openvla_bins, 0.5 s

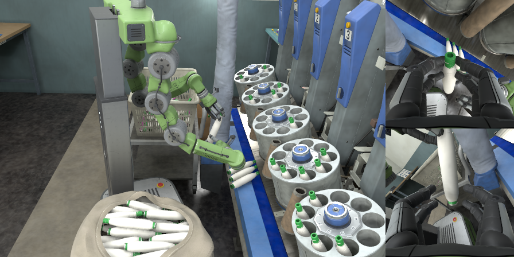R 111 71 1674, -35 -29 89, 76 47 46, 52, tips 19 -33 146, 18 34 146, -18 35 146, -18 -33 146. L 146 -65 1720, 57 73 36, 41 13 -90, 12, tips 18 14 145, 18 -14 145, -18 -18 146, -18 18 146. Base. Camera 1566, 3 -86 -50

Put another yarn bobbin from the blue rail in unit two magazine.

147 157 123 60 136 130 105 128 128 128 128 128 128 128 128 128 128 128 128 155 53 111 137 124 91 0 128 128 128 128 128 128 128 128 128 128 128 128 128 128 128
